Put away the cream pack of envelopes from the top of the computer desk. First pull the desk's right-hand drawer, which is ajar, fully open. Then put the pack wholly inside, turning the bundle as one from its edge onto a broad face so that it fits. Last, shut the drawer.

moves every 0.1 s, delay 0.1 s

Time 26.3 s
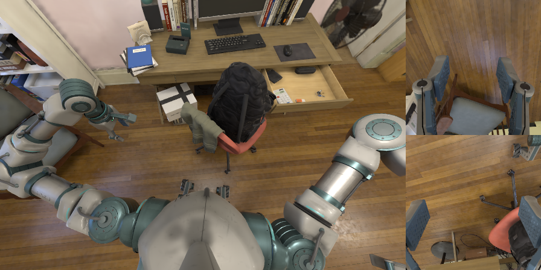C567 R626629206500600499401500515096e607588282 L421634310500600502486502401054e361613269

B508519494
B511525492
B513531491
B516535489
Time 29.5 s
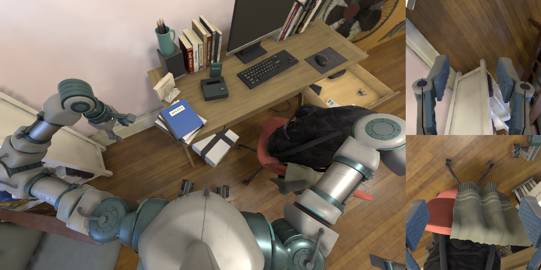C567 R626628206500600499401500515096e609587282 L421634310500600502486502401054e363613267

B505512496
B503507498
hold
hold
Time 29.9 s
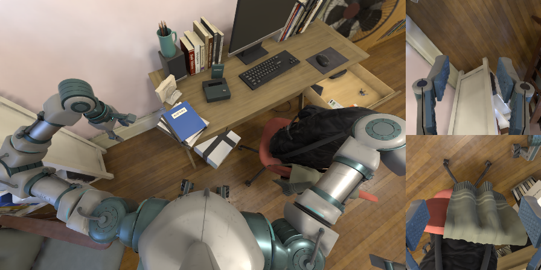C567 R626628206500600499401500515096e608587282 L421634310500600502486502401054e362613268

hold
hold
hold
L500500504500498500500
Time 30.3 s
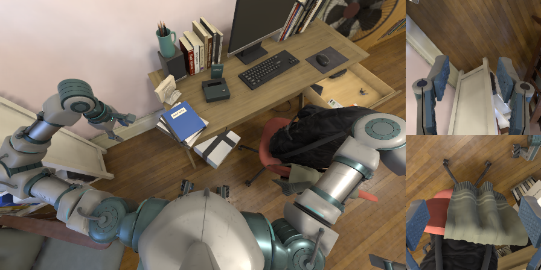C567 R625629207500600499401500515096e606587283 L420634310500600502486502401054e360613268

L502501509500496500500
L504504517500492500500
L505506526500489500500
L507508533500486500500
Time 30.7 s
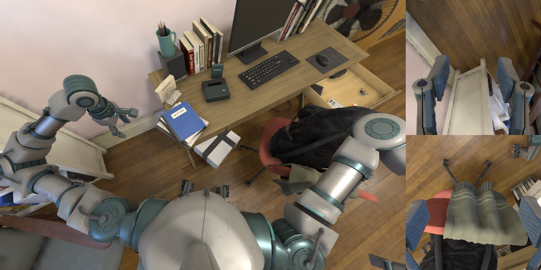C567 R625629207500600499401500515096e606587283 L421636317500600501497501400054e362614274

L508509537500484500500
L508509539501483500500
L508509540501483500500e516501526
L508509540501483500500e516497524
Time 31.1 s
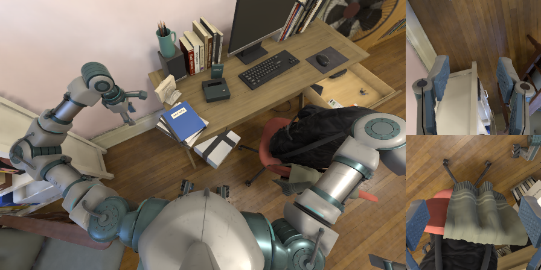C567 R625629207500600499401500515096e606587282 L424640332500600500518500402054e367616282

L508509540501483500500e517496523
L508509539501483500500e519501524
L508509539501483500500e521502525
L508510540501482500500
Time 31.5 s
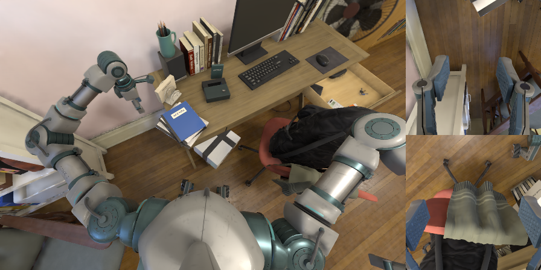C567 R625629206500600499401500515096e606587282 L428645351500600500545500410054e377615295

L508509541501482500500
L508509539501483500500
L508509539501483500500
L508508539501483500500
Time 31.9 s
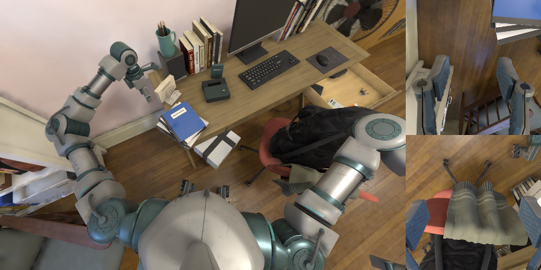C567 R625628206500600499401500515096e606587282 L431649366500600499564499423054e385616302

L508509539502483500500
L507508536502485500500
L506506530501487500500
L504504521501490500500
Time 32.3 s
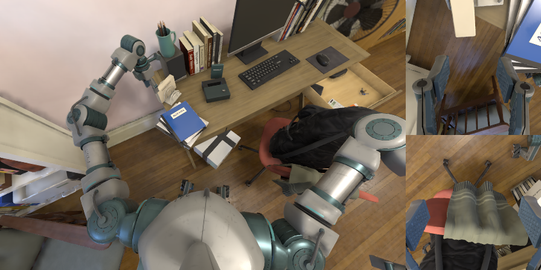C567 R625628206500600499401500515096e606587282 L435654383500600499581499441054e401616313

L502502513501494500500
hold
L500498501
hold
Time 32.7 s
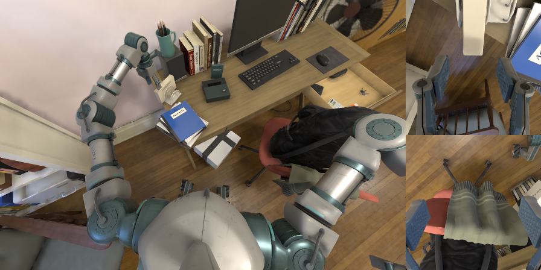C567 R625628206500600499401500515096e606587281 L435655387500600499584500446054e405616315

L499498499501500500500
hold
hold
L500502498
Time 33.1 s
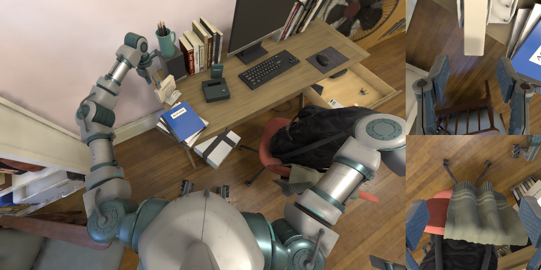C567 R625628206500600499401500515096e606587282 L435655387500600500584500446054e404616314

L500507498
L499514498
L499519498
L499522498e500508499
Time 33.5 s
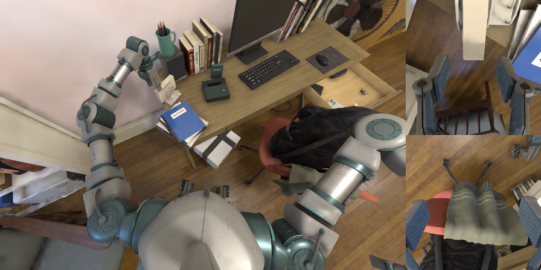C567 R625628206500600499401500515096e606587282 L435661387500600500584500446054e403619314

L500522498
L499520498
L499518498
L499512499
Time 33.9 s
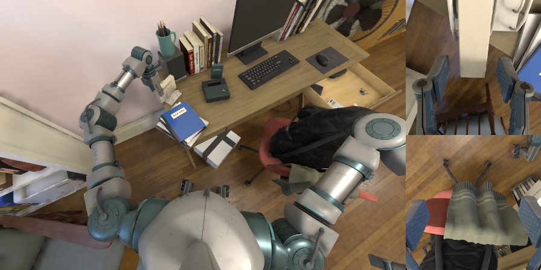C567 R625629206500600499401500515096e606587282 L435671387500600500584500446054e403623314

L500506499
hold
L500499499
L499499499500499500464
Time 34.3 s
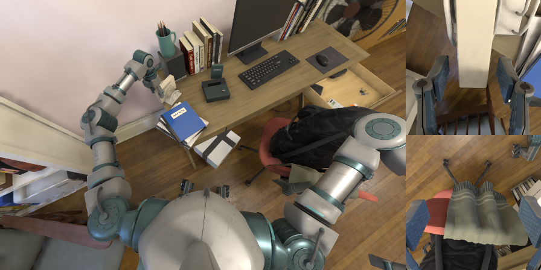C567 R625629206500600499401500515096e606587282 L435673387500600500584500446054e403624314

hold
L500498499500500500500
L500498499
hold
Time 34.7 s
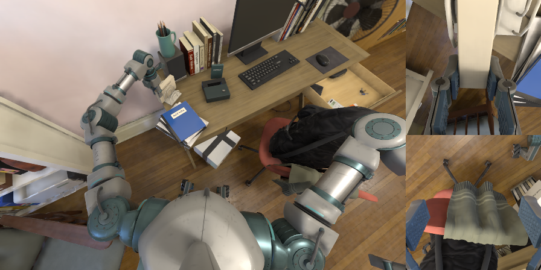C567 R625629206500600499401500515096e606587282 L435673387500600500584500446027e403624314

hold
hold
L499498498500500500490
hold
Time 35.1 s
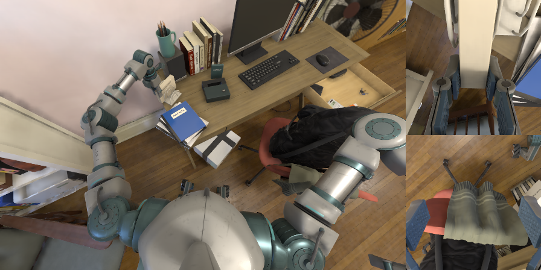C567 R625629206500600499401500515096e606587282 L435673387500600500584500446025e403624314

hold
hold
hold
hold
L500496499
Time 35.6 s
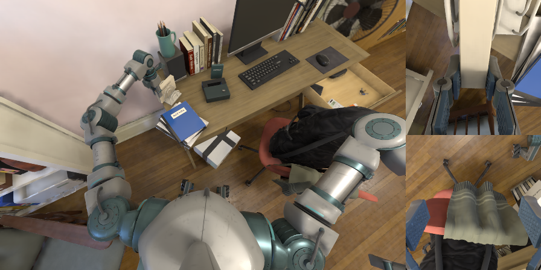C567 R625629206500600499401500515096e606587282 L435673387500600500584500446024e403624314

L500492499
L500484499
L500477499
L500469499
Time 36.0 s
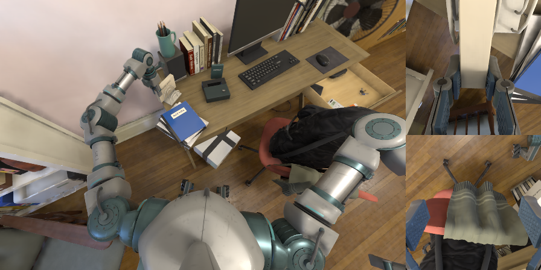C567 R625629206500600499401500515096e606587282 L435670387500600500584500446024e403623314

L499463498
L499458498
L500455498
L501456496501501500500e506478502
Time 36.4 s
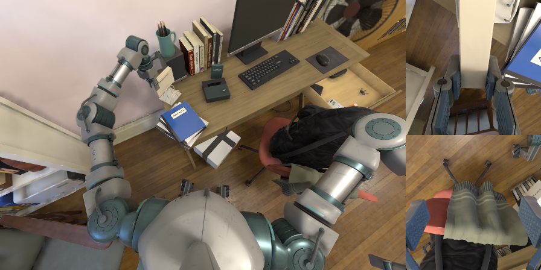C567 R625629206500600499401500515096e606587282 L435653387500600500584500446024e405614315

L502460492502503500500e501479500
L503467485502507501500e494484496
L505474478503510501500e485485490
L507481471504514502500e479486487
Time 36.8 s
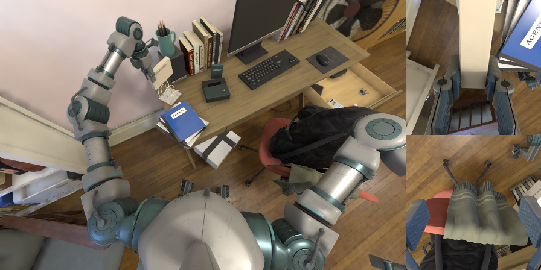C567 R625628206500600499401500515096e606587282 L437638382499600502580502440024e401606312

L509485466505516502500e476489484
L510490464504517502500e478496485
L511489464504517501500
L510490464504517502500
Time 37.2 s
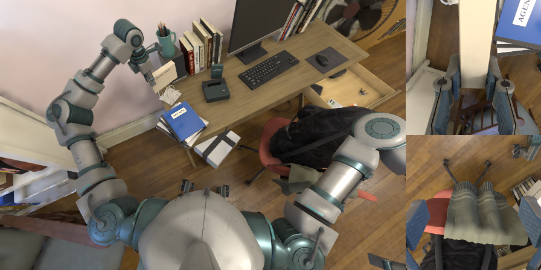C567 R625629207500600499401500515096e606587282 L440633371497599510566509426024e393604308

Re498502501 L510488464505518502500e484491486
L511489464504518502500e486488486
L511489464504517502500
L511488464504517502500
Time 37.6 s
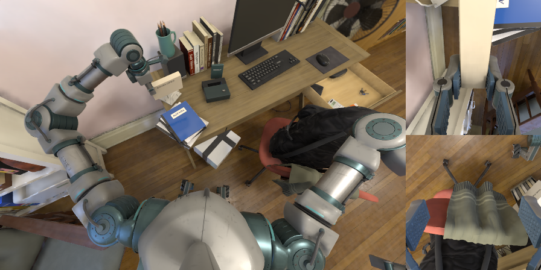C567 R625629206500600499401500515096e606587282 L445628354497598518542518411024e384600300

L510489464504517502500
L510489465505517502500
L511489464505518502500
L511489463504518502500
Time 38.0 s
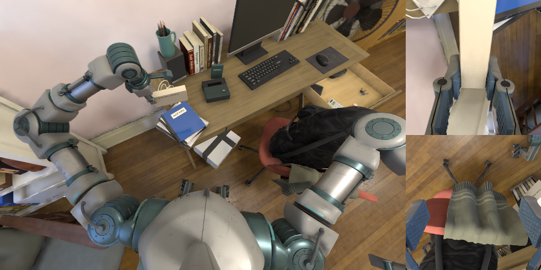C567 R625629206500600499401500515096e606587282 L449624339499596526518526405024e380599296

L511489465504517502500
L510490468504515501500
L508491473503513501500e497492494
L506493480502510501500e499494497
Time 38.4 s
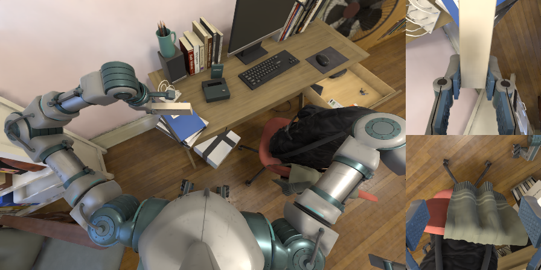C567 R625629207500600499401500515096e606587282 L453620327503595532497532405024e379597295

L504495487501506500500
L502497493500503500500
hold
hold
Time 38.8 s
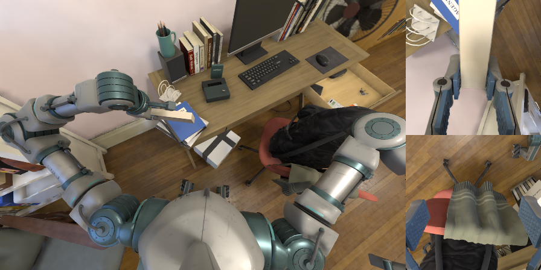C567 R625629207500600499401500515096e606587283 L455618321505594533487534407024e379595294

hold
B499498500
B498494501
B495487503
